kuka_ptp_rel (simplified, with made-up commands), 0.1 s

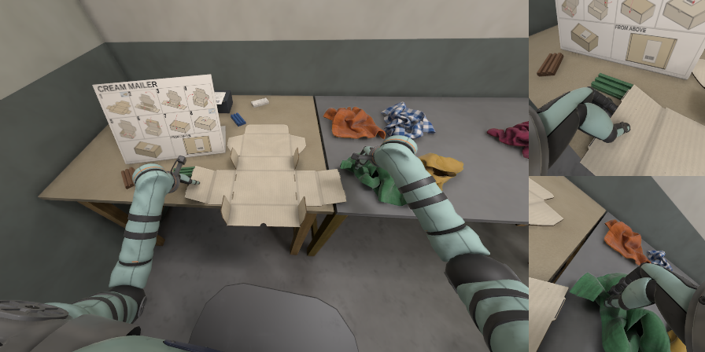R joints 44 34 -21 87 48 -87 69, 627 -240 50, 6 11 -99, 98 -21 3, 0, tips 14 31 106, 19 42 106, 2 41 105. L joints 10 20 12 118 48 -107 115, 476 344 27, 38 -48 -79, -40 -85 33, 2, tips 15 -28 103, 17 -47 104, 4 -37 101. Torso joints 217. Base. Head 10 44. Camera 153 13 552, 59 13 -80, 17 -98 -3

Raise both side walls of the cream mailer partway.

R: PTP_REL {A1 0.00, A2 -0.05, A3 -0.11, A4 -0.53, A5 -0.26, A6 0.65, A7 -0.35}
L: GRIP(0.0)
